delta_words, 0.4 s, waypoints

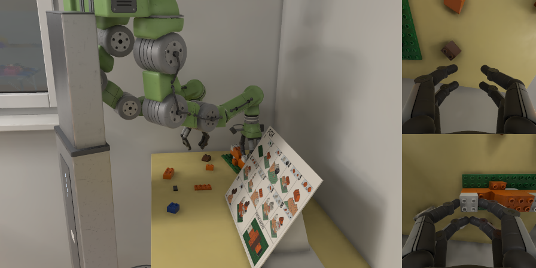R 210 591 1426, 3 100 1, -30 0 95, 29, tips 19 -22 146, 18 23 146, -18 7 142, -18 -7 142. L -22 595 1561, -1 100 0, -96 -1 -28, 42, tips 18 29 146, 18 -29 146, -18 -28 146, -18 29 146. Base. Camera 654, 0 33 94, 100 -1 0

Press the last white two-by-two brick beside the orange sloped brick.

R up 2 tipaway 0 open 17t500491500i500509501m500517503r500483503 L right 0 close 1t500500500i500500500m500499500r500500500 B500500500
